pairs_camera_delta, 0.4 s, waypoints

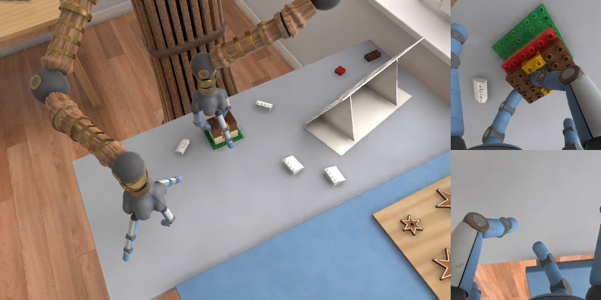R -216 209 1207, 10 59 80, 88 32 -34, 41, tips 0 -31 179, 144 0 159, 0 30 178, -146 0 158. L -44 -99 1447, 9 58 81, 85 -47 24, 26, tips 0 23 178, 115 0 177, 0 -22 178, -121 0 176. Base. Camera 1197, -9 -58 -81

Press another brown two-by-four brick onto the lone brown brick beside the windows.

R: position x=+0 y=-1 z=+0 index index_x=+2 index_y=+0 index_z=-2 middle middle_x=+0 middle_y=+0 middle_z=+0 ring ring_x=+0 ring_y=+0 ring_z=+0 | L: position x=+1 y=+0 z=+1 rotation rx=+0.0 ry=+0.0 rz=-0.1 grip=-2 thumb thumb_x=+0 thumb_y=+1 thumb_z=+0 index index_x=+0 index_y=+0 index_z=+0 middle middle_x=+0 middle_y=+0 middle_z=+0 ring ring_x=+0 ring_y=+0 ring_z=+0 | base forward=+0 left=+0 turn_left=+0.0
